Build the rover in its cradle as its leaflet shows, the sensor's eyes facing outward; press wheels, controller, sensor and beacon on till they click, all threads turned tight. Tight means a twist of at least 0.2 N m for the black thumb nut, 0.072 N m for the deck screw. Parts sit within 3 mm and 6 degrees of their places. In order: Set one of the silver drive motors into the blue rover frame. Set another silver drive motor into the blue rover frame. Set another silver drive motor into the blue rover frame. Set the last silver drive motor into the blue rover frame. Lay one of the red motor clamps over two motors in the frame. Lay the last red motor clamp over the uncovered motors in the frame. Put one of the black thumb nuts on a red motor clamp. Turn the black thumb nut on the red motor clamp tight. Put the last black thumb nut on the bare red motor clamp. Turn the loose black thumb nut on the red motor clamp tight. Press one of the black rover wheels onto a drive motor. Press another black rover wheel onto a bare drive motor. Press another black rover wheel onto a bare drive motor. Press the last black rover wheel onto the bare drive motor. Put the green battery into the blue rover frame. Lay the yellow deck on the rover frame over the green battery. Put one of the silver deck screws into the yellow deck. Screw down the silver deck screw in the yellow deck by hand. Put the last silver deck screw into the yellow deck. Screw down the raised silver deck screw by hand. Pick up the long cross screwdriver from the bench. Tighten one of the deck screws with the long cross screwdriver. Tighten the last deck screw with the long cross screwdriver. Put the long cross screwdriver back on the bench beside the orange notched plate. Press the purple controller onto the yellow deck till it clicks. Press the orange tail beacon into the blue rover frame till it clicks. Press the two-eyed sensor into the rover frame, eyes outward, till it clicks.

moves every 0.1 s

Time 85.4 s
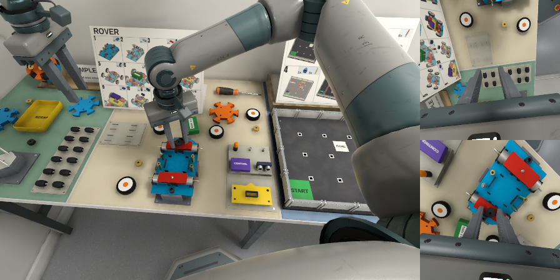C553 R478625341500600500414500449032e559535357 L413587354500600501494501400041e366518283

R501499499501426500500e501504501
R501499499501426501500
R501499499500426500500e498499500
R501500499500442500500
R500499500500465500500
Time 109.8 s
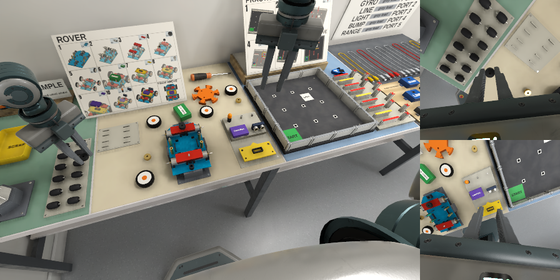C553 R545586361500600500597500477032e625519331 L411625327499600500546500589022e354529271

L577494503500491499500e540492554
L577494503500490499500
L577494502500490500500
L577495502500490500500
L577495502500490500500e555495549
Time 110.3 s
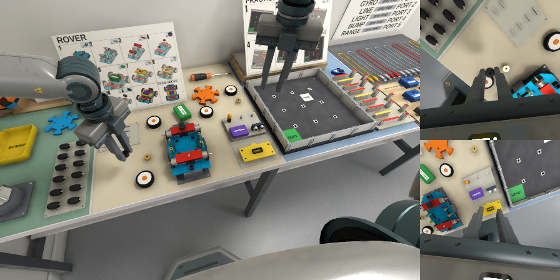C553 R545586361500600500597500477032e625519331 L442624329499600500534501594022e372527293

L577495503500491499500e557495545
L576495503500491499500
L575495502501491499500
L572496502501491499500
L565498501501492499500
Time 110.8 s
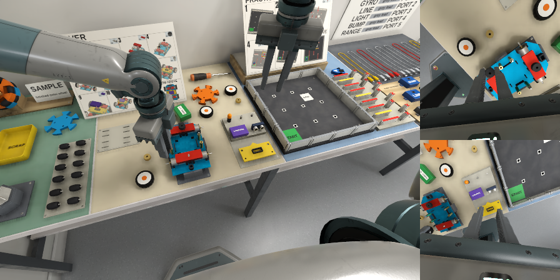C553 R545586361500600500597500477032e625519331 L473622331499600500521500598022e397525310

L550499501500493499500
L534500500
L518500500
L508500499
hold
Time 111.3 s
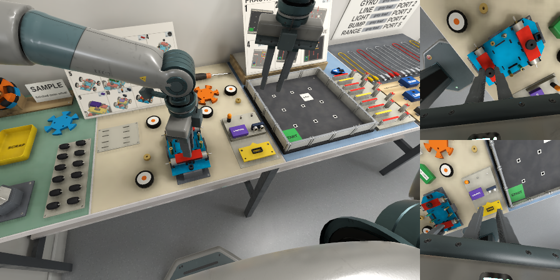C553 R545586361500600500597500477032e625519331 L487622331500600500515500599022e409526316

hold
hold
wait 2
L498499499
hold
hold
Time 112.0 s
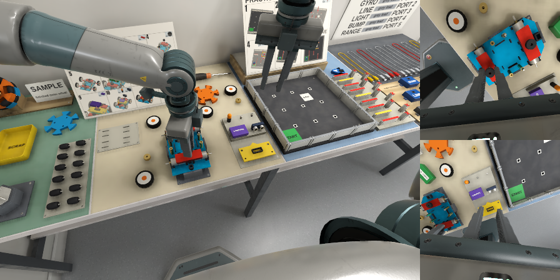C553 R545586361500600500597500477032e625519331 L487622331500600500515500599022e409526316

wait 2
L498500498
L498501498
L498503498501500500500
L498505498
L498508498
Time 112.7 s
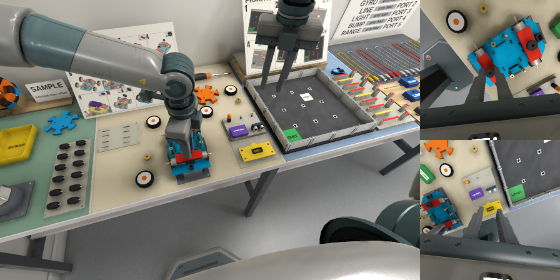C553 R545586361500600500597500477032e625519331 L487623331500600500515500599022e408526316

L499509498e503505502
L499508499
L499505499
L499503499
hold
hold
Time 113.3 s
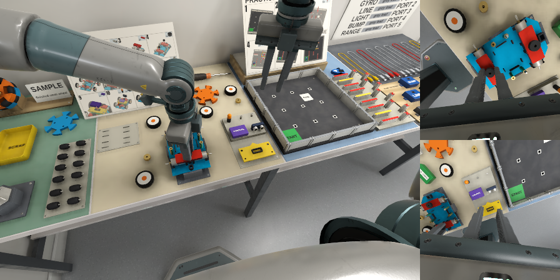C553 R545586361500600500597500477032e625519331 L486626331500600501515499599022e409528316

L499501498500512500505
L499501498500525500500
L499501498500544501500
L499501498500559501500
L499501498500568500500e498505500
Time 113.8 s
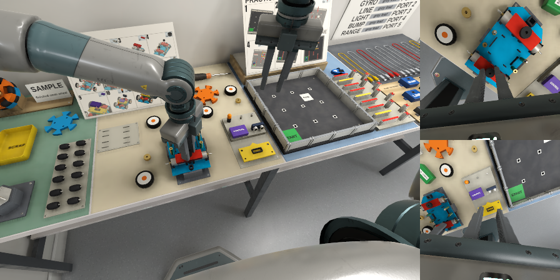C553 R545586361500600500597500477032e625519331 L486626331500600500552500586023e408529316

L499501499500572500500
L499501499500574500500
L499501499500574500500
L499501499500574500500e500506501
L499501499500574500500
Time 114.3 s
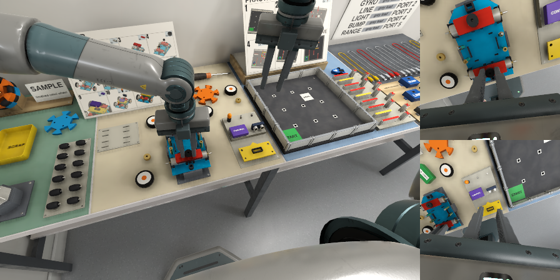C553 R545586361500600500597500477032e625519331 L486626331500600500600500501023e408530316

L499501499500574500500
L499501499500575500500
L499501499500575500500e501506501
L499501499500574500500
L499501499500574501500
